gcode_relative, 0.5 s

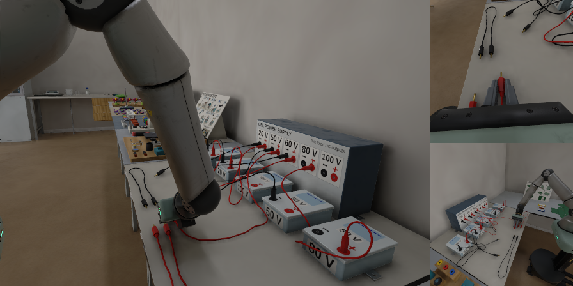R 496 50 20, 11 78 -61, 99 -14 0, 13. Base. Camera 236 -508 375, 55 80 -25, 83 -56 3

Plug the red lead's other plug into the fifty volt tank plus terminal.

G91 G1 X22.6 Y-17.4 Z27.9 A-9.5 B-2.9 C4.9 S0.0
